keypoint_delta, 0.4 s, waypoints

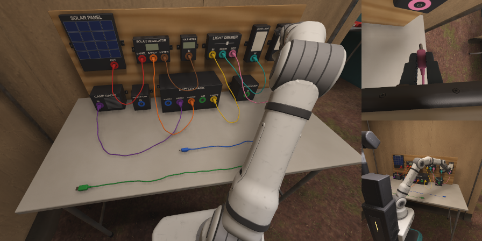R 506 320 732, 47 70 54, 79 -60 9, 13. Base. Head -8 44. Camera 550, 0 70 72, 100 0 0

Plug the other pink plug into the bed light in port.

R502502510508491505488506503 B500500500 E499500
